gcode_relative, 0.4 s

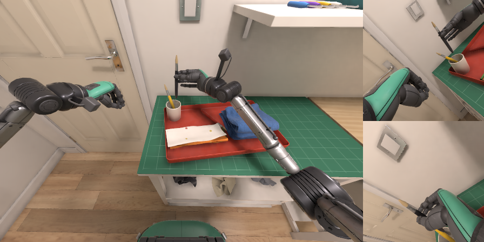R 649 11 218, 26 96 -10, 95 -27 -16, 9, tips 15 31 125, 21 55 126, 4 56 126, -12 54 121, -27 51 109. L 530 235 159, 33 -11 -94, -90 27 -34, 0, tips 15 -41 124, 21 -51 125, 4 -51 124, -13 -51 122, -28 -53 109. Base. Head 0 36. Camera 170 0 455, 68 0 -73, 0 -100 0

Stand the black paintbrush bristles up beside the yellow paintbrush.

T1 G91 G1 X-2.4 Y1.5 Z-24.0 A0.0 B0.0 C0.0 S0.0
